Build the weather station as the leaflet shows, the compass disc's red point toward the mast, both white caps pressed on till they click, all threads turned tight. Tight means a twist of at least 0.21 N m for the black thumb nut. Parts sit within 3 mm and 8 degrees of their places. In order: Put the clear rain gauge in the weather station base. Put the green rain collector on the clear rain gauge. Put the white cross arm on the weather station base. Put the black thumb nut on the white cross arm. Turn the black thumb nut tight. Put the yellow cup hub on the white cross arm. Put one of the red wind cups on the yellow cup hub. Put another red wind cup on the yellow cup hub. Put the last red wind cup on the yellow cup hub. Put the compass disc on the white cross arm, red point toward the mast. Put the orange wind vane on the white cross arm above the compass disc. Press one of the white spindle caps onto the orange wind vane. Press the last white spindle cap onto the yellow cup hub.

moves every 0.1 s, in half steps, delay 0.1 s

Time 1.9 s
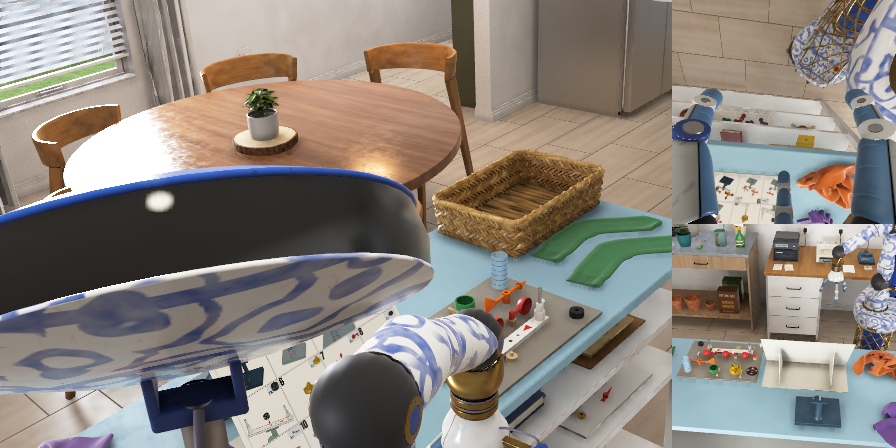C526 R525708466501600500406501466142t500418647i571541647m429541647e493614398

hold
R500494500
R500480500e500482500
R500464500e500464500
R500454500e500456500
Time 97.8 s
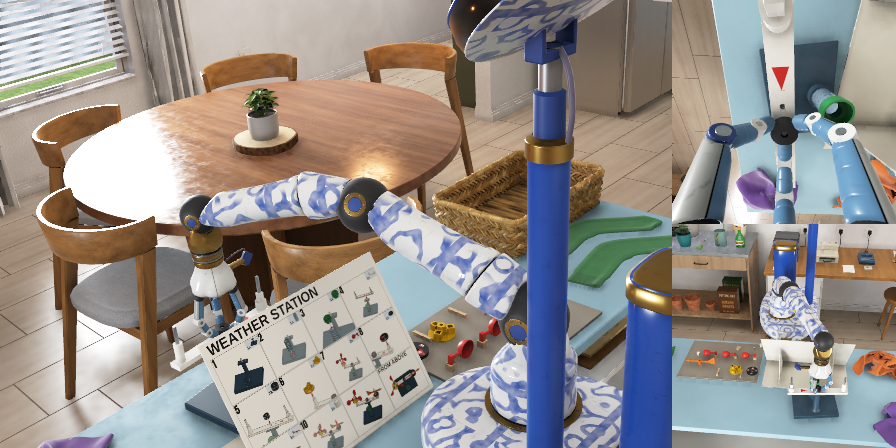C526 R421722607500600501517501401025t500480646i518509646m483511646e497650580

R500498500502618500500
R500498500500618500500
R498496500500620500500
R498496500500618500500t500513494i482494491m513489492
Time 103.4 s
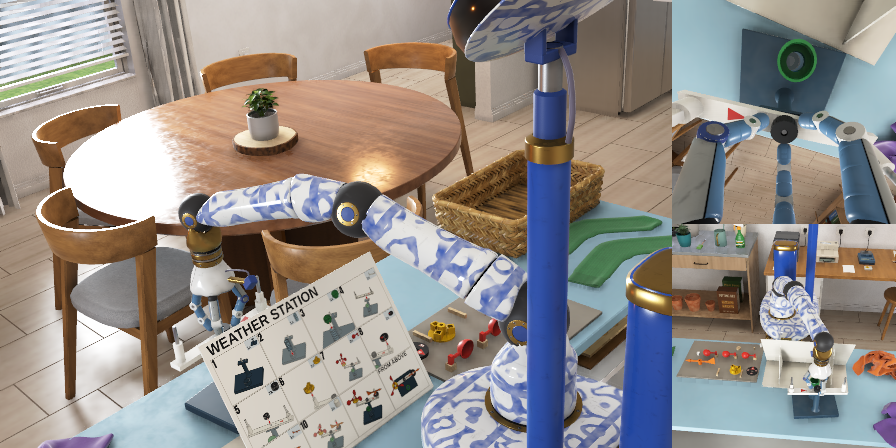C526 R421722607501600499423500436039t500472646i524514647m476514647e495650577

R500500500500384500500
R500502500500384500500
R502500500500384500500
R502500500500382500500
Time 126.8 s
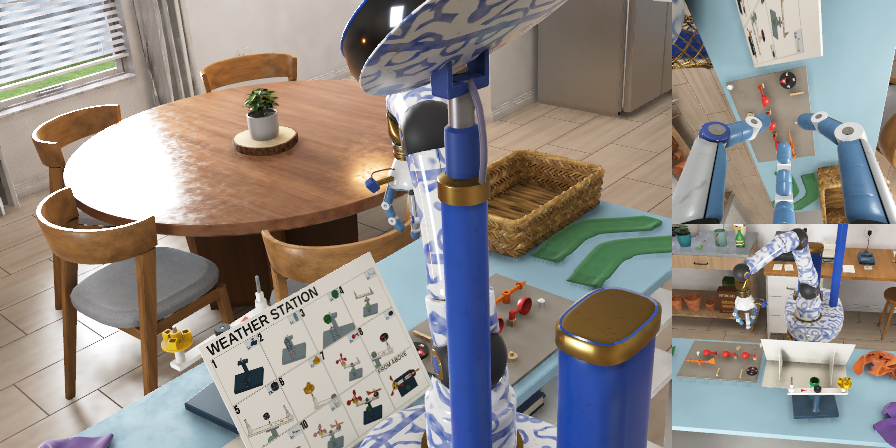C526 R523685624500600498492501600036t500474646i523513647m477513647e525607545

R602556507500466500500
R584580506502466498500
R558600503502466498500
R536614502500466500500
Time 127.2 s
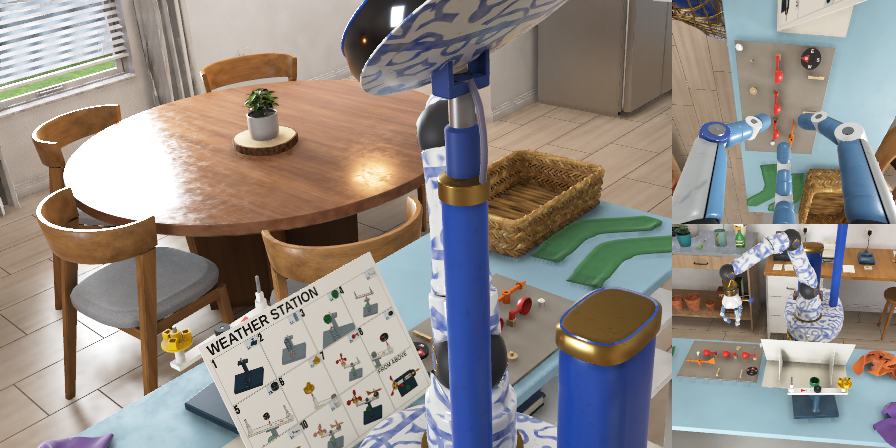C526 R546696626500600499467501594036t500474646i523513647m477513647e531609550

R516622503500466500500
R504624502502466498500
R498618502504468498500
R498610500502472500500
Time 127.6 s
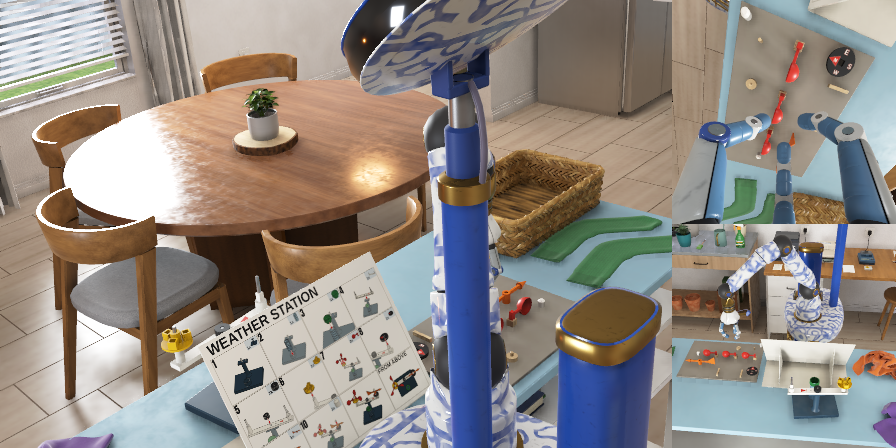C526 R551722626500600498444501583036t500474646i523513647m477513647e535615561

R496582500502478500500
R496554500502486500500
R496526500502492500500
R500508502
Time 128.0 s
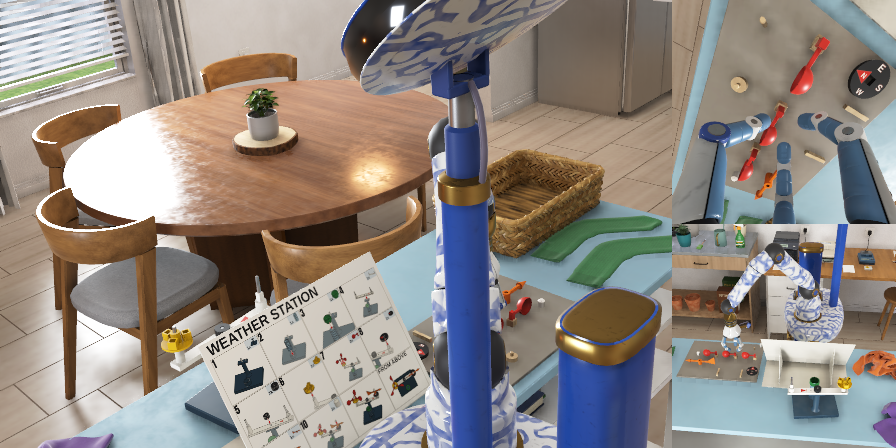C526 R551741626499600499431500572036t500474646i523513647m477513647e537622569

R500500500
hold
hold
hold
R500514502500502500500t500502500i498498499m503498499
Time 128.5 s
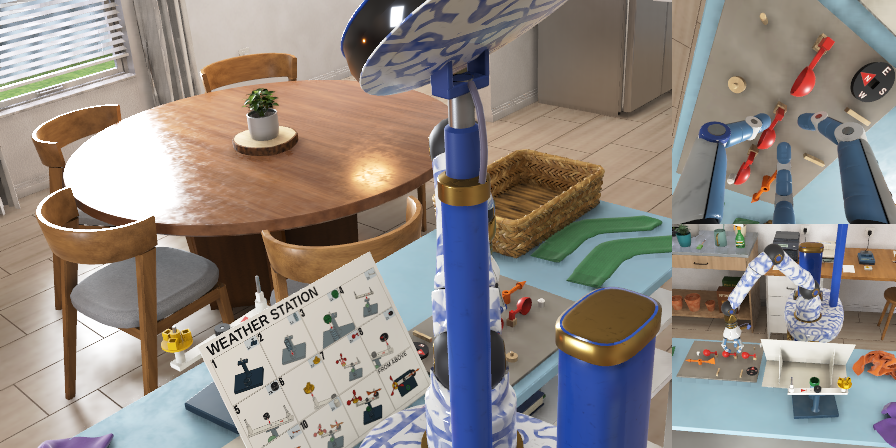C526 R551742626499600500430500571036t500474646i523513647m477513647e537623569

R500528502t500505498i493496497m507496497
R500532502502502500500t500501499i498499499m502499499
R500526500t500499501i501501501m499501501
R500520498
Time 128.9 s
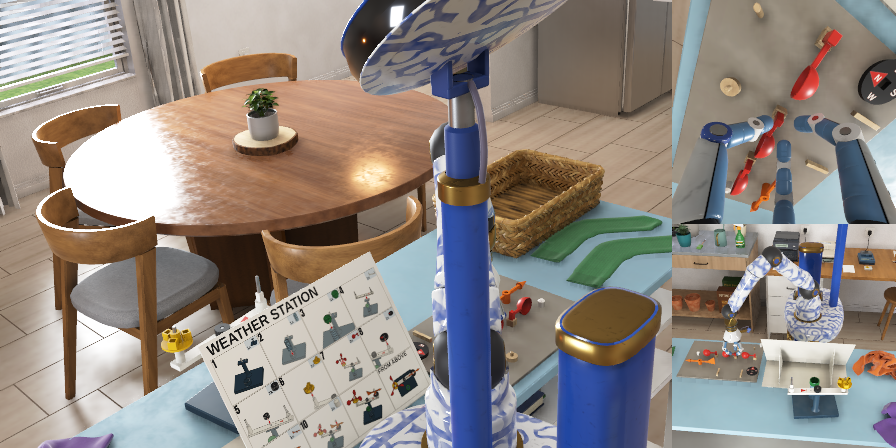C526 R551747627499600500431499572029t500477645i519511645m481511645e538625572

R500516500t500499501
hold
R500502500
Rm499500500
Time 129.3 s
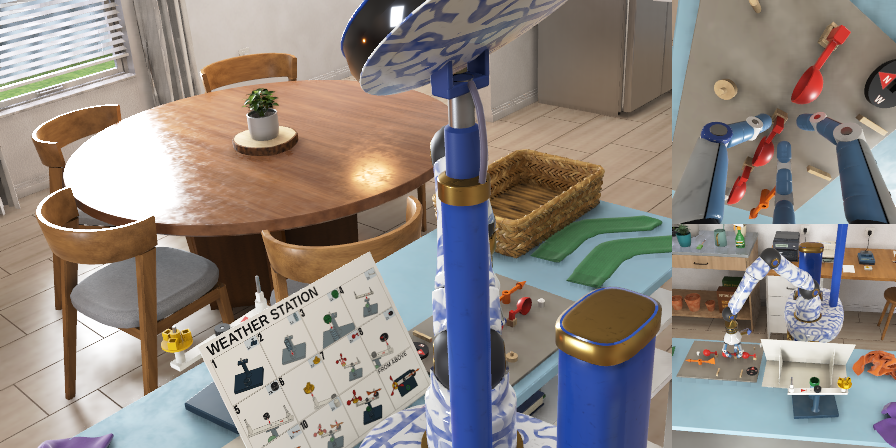C526 R551750627499600500431499572034t500475647i521513647m479512647e538627573

hold
Rt500503500i498498500m502498500
Rt500505500i496497500m504498500
Rt500505500m505498500
Rt500505500i495498500m505498500
Rt500505500i495498500m505497500
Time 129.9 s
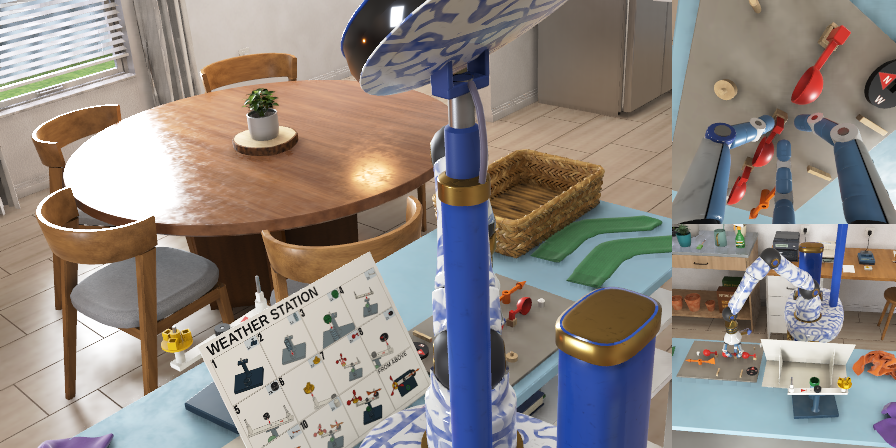C526 R551750627499600500431499572026t500479647i519511647m482511647e538627573

Rt500505500i496498500m504497500
Rt500500499i496497500m505497500
Rt500499500i496497500m505497500
Ri495497500m505497500
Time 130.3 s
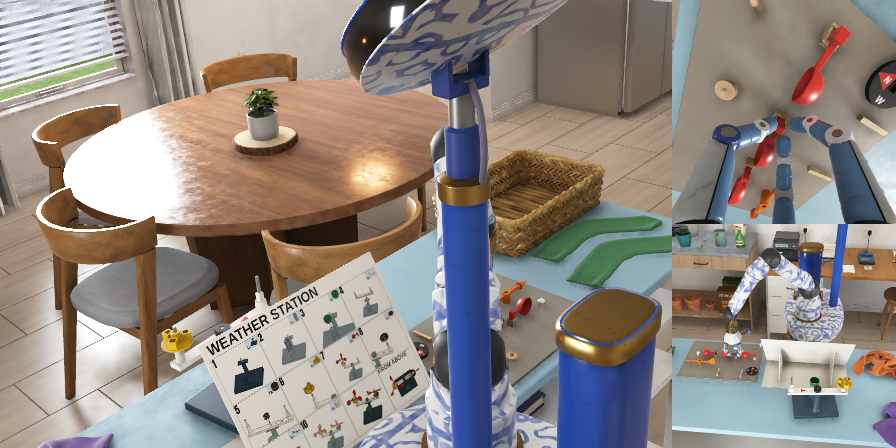C526 R551750627499600500431499572018t500483647i514509647m486508647e538627573

Ri495497500m505497500
Ri495497500m505497500
Ri495497500m505497500
Ri495497499m501499499
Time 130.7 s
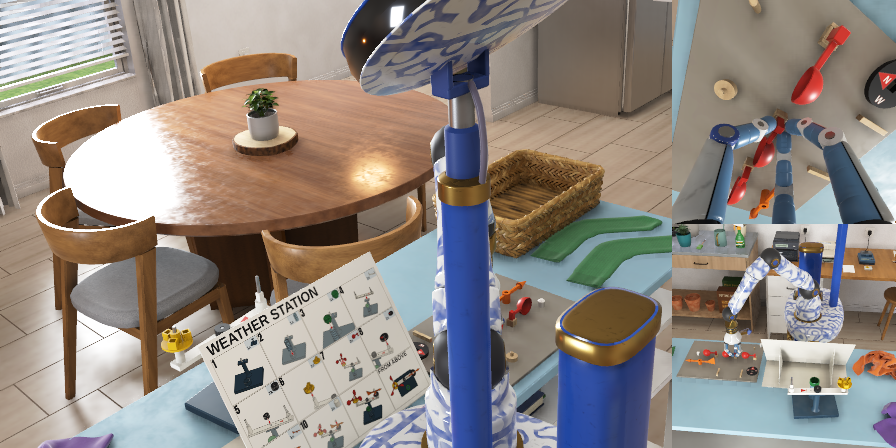C526 R551750627499600500431499572010t500481647i509505647m492505647e538627573

Rt500506498i495497497m505497497
Rt500510496i491495494m510494493
Rt500514494i488493491m515492490
Rt500512494
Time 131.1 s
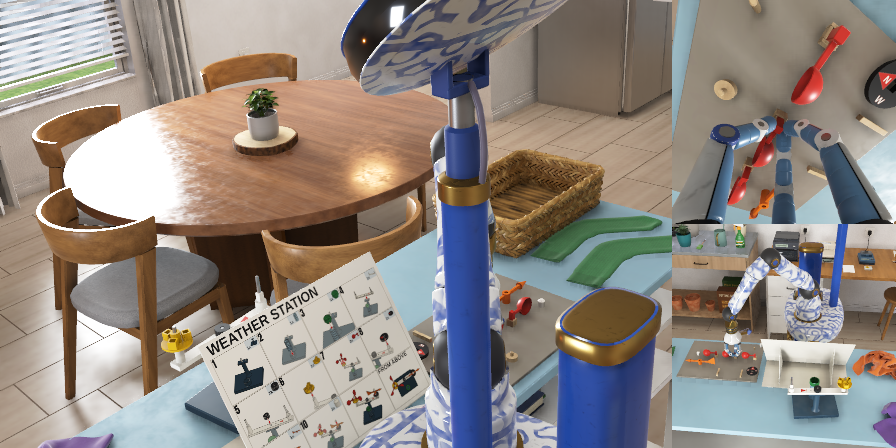C526 R551750627499600500431499572006t500482647i506504647m493504647e538627573

Rt500512494i488492492m514491491
hold
hold
R500478500
R500454500500502500500
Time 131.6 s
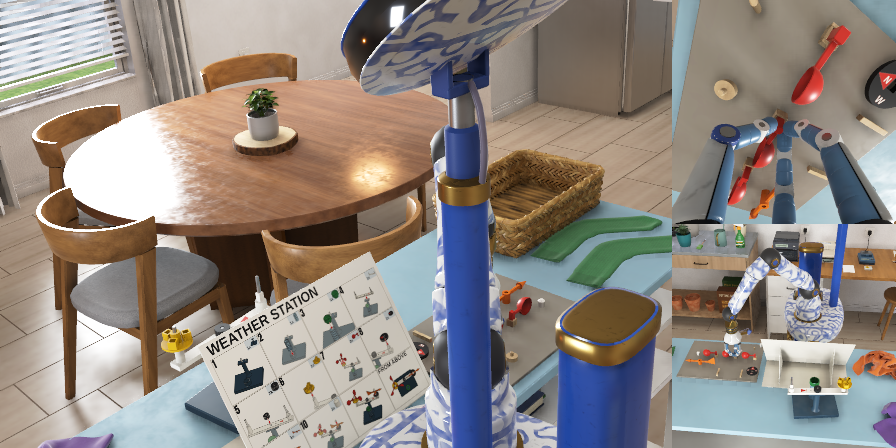C526 R551750627499600500431499572005t500483646i506504646m494504646e538627573

R496430498500514500500
R490412493500526500500
R481396485500536498500
R469388474498542498500
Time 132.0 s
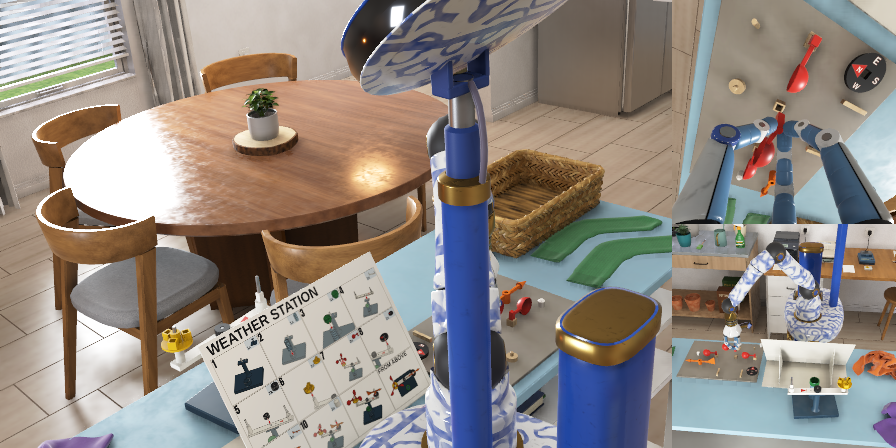C526 R550736626500600501438499579005t500483646i506504646m494504646e535619566

R450394461498542500500
R437406451498542500500
R423422440498542500500
R413438433498542500500
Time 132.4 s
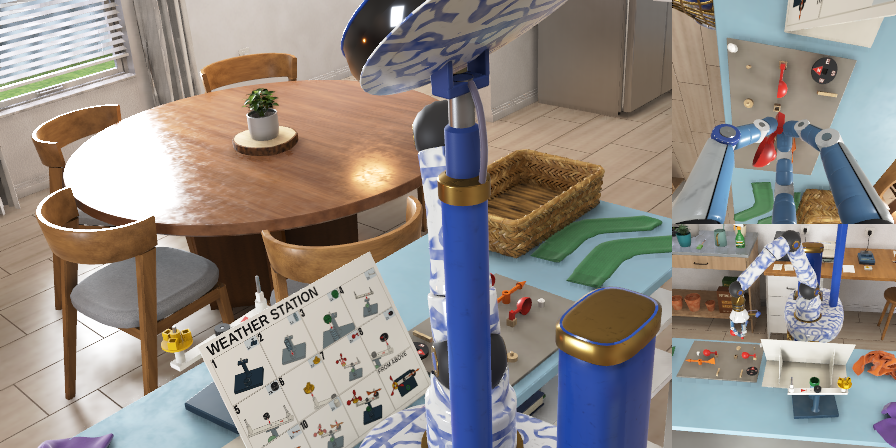C526 R540713618501600501466499594005t500483646i506504646m494504646e529608548

R408452429496542500500i488491492m512490492
R406462429496542502500
R402466427498544502500
R402468427498544500500
